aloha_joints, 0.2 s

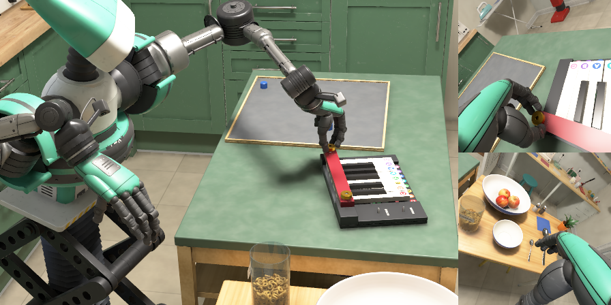R joints 61 112 -22 132 -79 69 -146, 403 -332 218, 1 0 -100, 100 1 1, 96, tips 15 -12 123, 21 106 124, 4 106 125, -13 107 122, -28 104 102. L joints 130 62 -121 110 68 -98 119, 519 360 68, 2 0 -100, -26 -96 0, 23, tips 15 -27 124, 23 -65 125, 6 -65 125, -10 -40 66, -21 -40 59. Torso joints 179. Base. Camera 1086 -1215 915, -42 78 -46, 89 45 -4
[2.273, 1.078, -2.112, 1.916, 1.180, -1.708, 2.079, 0.24, 0.015, -0.027, 0.124, 0.023, -0.065, 0.125, 0.006, -0.065, 0.125, -0.010, -0.040, 0.066, -0.021, -0.040, 0.059, 1.071, 1.947, -0.381, 2.307, -1.383, 1.210, -2.556, 1.00, 0.015, -0.012, 0.123, 0.021, 0.106, 0.124, 0.004, 0.106, 0.125, -0.013, 0.107, 0.122, -0.028, 0.104, 0.102, 0.179, 0.000, 0.000, 0.000]

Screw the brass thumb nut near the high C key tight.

[2.246, 1.032, -2.095, 1.863, 1.232, -1.768, 2.174, 0.17, 0.015, -0.031, 0.124, 0.024, -0.062, 0.125, 0.006, -0.062, 0.125, -0.010, -0.040, 0.066, -0.021, -0.040, 0.059, 1.074, 1.949, -0.382, 2.309, -1.380, 1.210, -2.556, 1.00, 0.015, -0.012, 0.123, 0.021, 0.106, 0.124, 0.004, 0.106, 0.125, -0.013, 0.107, 0.122, -0.028, 0.104, 0.102, 0.179, 0.000, 0.000, 0.000]
